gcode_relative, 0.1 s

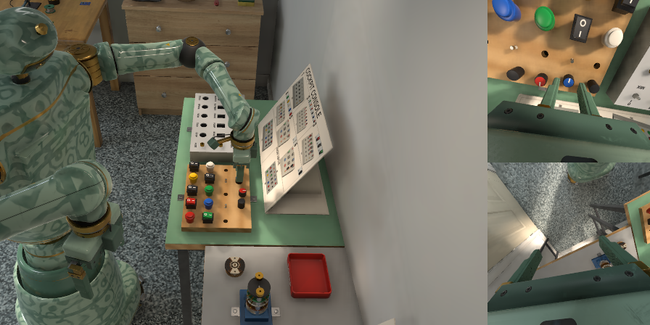R 425 -308 259, 0 0 -100, 0 100 0, 110. L 551 233 38, -1 1 -100, -28 96 2, 35. Base. Camera 763 -707 969, -16 72 -68, 96 26 5

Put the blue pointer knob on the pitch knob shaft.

T2 G91 G1 X-0.3 Y-0.4 Z-5.6
